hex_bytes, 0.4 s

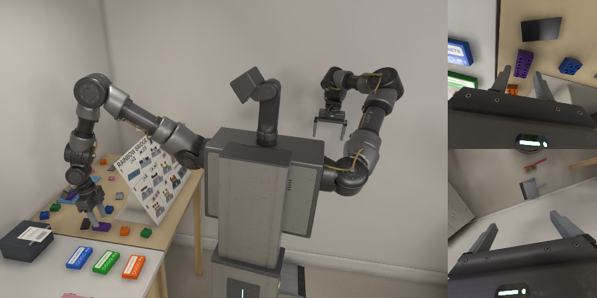R 489 585 1316, 0 100 0, -95 0 30, 110. L -467 786 952, 20 98 -3, 15 0 99, 47. Base. Camera 833, 1 45 89, 100 -1 0

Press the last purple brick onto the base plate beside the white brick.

8008008008008008000008277F8904800800800909800800800
